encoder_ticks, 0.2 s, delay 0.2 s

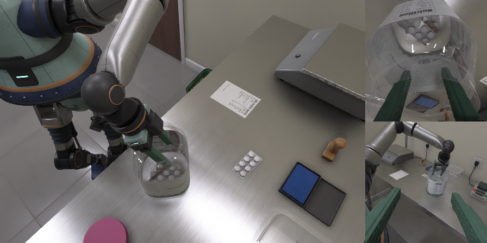R joints 70 33 -3 136 -71 83 19, 258 -63 415, 17 94 -28, 98 -17 5, 80. L joints -35 129 30 96 -80 84 -67, 444 439 168, 3 36 -93, -100 8 0, 48. Torso joints 366. Camera 694 478 665, -56 0 -83, 7 100 -4
2841,2427,2011,3595,1236,2997,2266,80,1647,3516,2385,3143,1143,3000,1285,48,366

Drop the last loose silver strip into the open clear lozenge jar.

2840,2428,2014,3596,1237,2997,2266,80,1664,3529,2394,3139,1161,3021,1282,48,367
